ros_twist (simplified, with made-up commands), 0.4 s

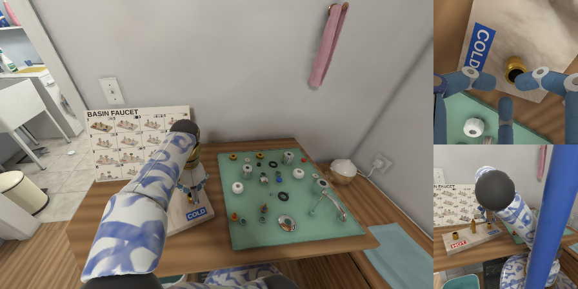R 371 172 83, 0 0 -100, 99 15 0, 24, tips 0 -20 133, 17 10 133, -17 10 132. Base. Camera 25 139 570, 77 -11 -62, -14 -99 0

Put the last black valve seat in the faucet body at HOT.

twist: {linear: {x: -0.134, y: -0.211, z: 0.030}, angular: {x: 0.00, y: -0.01, z: -0.21}}
gripper: {position: 0.027}
thumb: {thumb_x: 0.000, thumb_y: 0.000, thumb_z: 0.000}
index: {index_x: 0.000, index_y: 0.000, index_z: 0.000}
middle: {middle_x: 0.000, middle_y: 0.000, middle_z: 0.000}
cmd_vel: {linear: {x: 0.000, y: 0.000}, angular: {z: 0.000}}
